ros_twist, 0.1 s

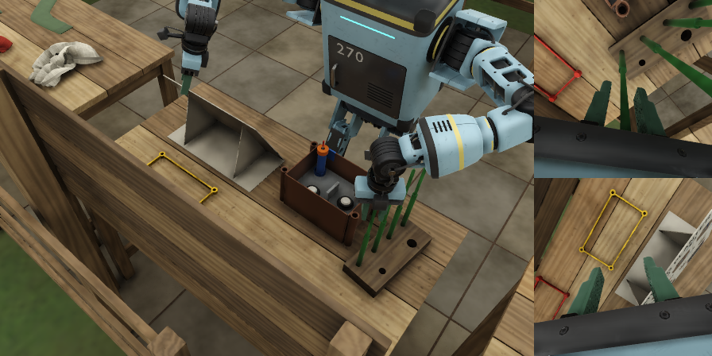R 495 -351 394, 21 -23 -95, -71 -70 1, 53. L 471 279 282, -1 2 -100, -57 82 2, 31. Base. Camera 1146 498 1195, -50 -42 -76, -64 77 0

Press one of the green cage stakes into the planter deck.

right_twist: {linear: {x: 0.000, y: 0.000, z: 0.000}, angular: {x: 0.00, y: 0.00, z: 0.00}}
right_gripper: {position: 0.053}
left_twist: {linear: {x: 0.008, y: 0.007, z: 0.000}, angular: {x: 0.00, y: 0.00, z: 0.00}}
left_gripper: {position: 0.000}
cmd_vel: {linear: {x: 0.000, y: 0.000}, angular: {z: 0.00}}
